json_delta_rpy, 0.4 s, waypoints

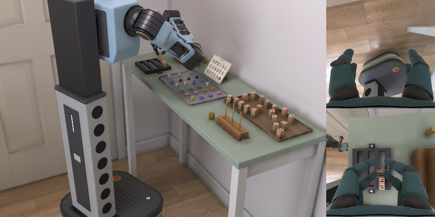R 449 83 906, 9 47 -88, 94 -34 -8, 14, tips 19 -15 131, 19 15 131, -19 14 131, -19 -15 131. L 145 378 464, 0 0 -100, 87 -49 0, 112, tips 19 66 131, 19 -66 131, -19 -66 131, -19 66 131. Base. Camera -977 -1303 1626, 64 61 -47, 69 -73 -1

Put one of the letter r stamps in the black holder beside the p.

{"right": {"position": {"x": -0.2, "y": -0.8, "z": -13.9}, "rotation": {"roll": 0.5, "pitch": -0.3, "yaw": -0.2}, "thumb": {"thumb_x": 0.0, "thumb_y": 0.5, "thumb_z": 0.1}, "index": {"index_x": 0.0, "index_y": 0.3, "index_z": 0.1}, "middle": {"middle_x": 0.0, "middle_y": -3.0, "middle_z": -2.0}, "ring": {"ring_x": 0.0, "ring_y": 4.5, "ring_z": -0.8}}, "left": {"position": {"x": 0.0, "y": -0.1, "z": 0.2}}, "base": {"forward": 0.0, "left": -0.1, "turn_left": 0.0}}
